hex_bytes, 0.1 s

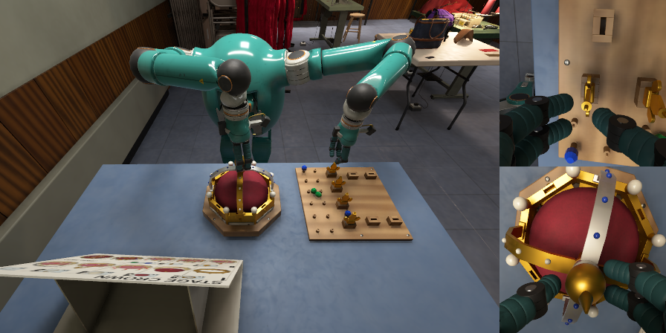R -36 426 466, 0 100 0, 30 0 -96, 34, tips 0 -26 146, 12 25 146, -12 25 146. L 290 518 577, 1 99 11, -1 11 -99, 15, tips 0 16 145, 12 -16 146, -12 -16 146. Base. Camera 1421, -1 70 72, 100 2 0

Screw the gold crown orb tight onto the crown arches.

7F78057FC7FB80256DBA3800800800800800800800800800800800800800800800DFF800800800800800800800800800800800800
